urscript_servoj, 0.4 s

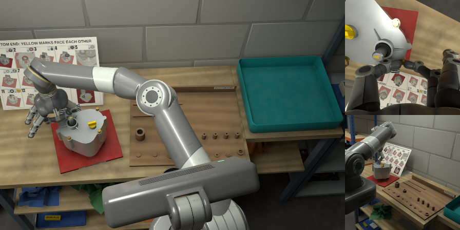R joints -11 71 64 60 -88 94 -65, 625 436 167, 0 0 -100, -17 99 0, 4, tips 0 -15 158, 30 108 170, 0 12 160, -30 108 170. Torso joints 866. Base. Camera -229 240 1441, 52 -15 -84, -21 -98 4
servoj([-0.1843, 1.2378, 1.1151, 1.0490, -1.5378, 1.6399, -1.1279])
rq_move(249)
set_thumb([0.000, -0.015, 0.158])
set_index([0.030, 0.108, 0.170])
set_middle([0.000, 0.012, 0.160])
set_ring([-0.030, 0.108, 0.170])
set_torso([0.866])
set_base([0.000, 0.000, 0.0000])

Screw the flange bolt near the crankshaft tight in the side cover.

servoj([-0.1805, 1.2380, 1.1184, 1.0489, -1.5414, 1.6432, -1.2752])
rq_move(245)
set_thumb([0.000, -0.016, 0.158])
set_index([0.030, 0.110, 0.169])
set_middle([0.000, 0.014, 0.160])
set_ring([-0.030, 0.109, 0.169])
set_base([0.000, 0.000, -0.0004])
